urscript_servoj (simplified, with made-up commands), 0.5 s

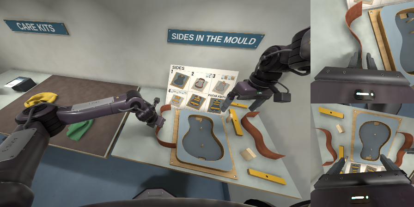R joints 160 -10 146 117 29 47 172, 422 -355 1102, 0 0 -100, 0 100 0, 110. L joints 73 26 -88 99 -59 -25 -61, 500 -39 890, 31 -34 -89, -57 -81 12, 26. Torso joints 742. Base. Camera 136 -3 1452, 68 -2 -73, -3 -100 0
right: servoj([2.7966, -0.1812, 2.5490, 2.0469, 0.5094, 0.8274, 3.0051])
right: rq_move(0)
left: servoj([1.2788, 0.4542, -1.5440, 1.7270, -1.0223, -0.4396, -1.0707])
left: rq_move(195)
set_torso([0.742])
set_base([0.000, 0.000, 0.0000])

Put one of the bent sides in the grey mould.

left: servoj([1.2573, 0.4509, -1.5615, 1.7076, -0.9861, -0.4501, -1.0994])
left: rq_move(255)
set_base([0.000, 0.000, -0.0002])
